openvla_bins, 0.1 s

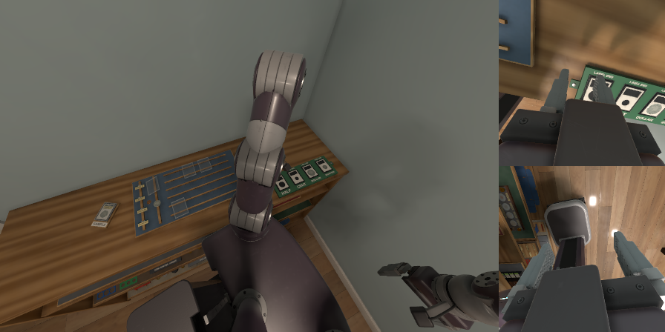R 401 329 436, 0 55 83, 52 71 -47, 94. L 83 16 772, -2 52 85, 88 -40 26, 40. Base. Head 59 56. Camera 737, 0 -55 -83

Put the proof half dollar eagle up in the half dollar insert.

128 128 128 128 128 128 255 109 132 126 128 128 128 108 128 128 128 128 128
